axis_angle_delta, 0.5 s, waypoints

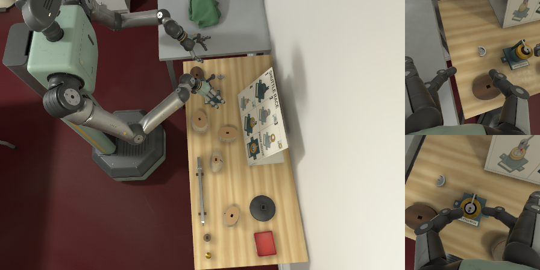R 646 29 103, 54 23 -81, 40 -92 1, 30, tips 0 -25 129, 23 102 130, 0 23 131, -23 102 130. L 603 240 132, 65 -21 -73, -31 -95 0, 62, tips 0 41 145, 23 -103 129, 0 -39 147, -23 -103 129. Base. Camera 612 -772 1548, -2 35 -94, 100 -4 -4

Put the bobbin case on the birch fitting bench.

right position: 0.1 0.7 -3.9; rotation: -0.10 0.11 0.99 0.5; gripper: 3.0; thumb: 0.0 0.0 0.0; index: 0.0 0.2 -0.1; middle: 0.0 0.0 -0.1; ring: 0.0 0.2 -0.1
left position: 0.0 0.0 0.0; thumb: 0.0 0.0 0.0; index: 0.0 0.0 0.0; middle: 0.0 0.0 0.0; ring: 0.0 0.0 0.0
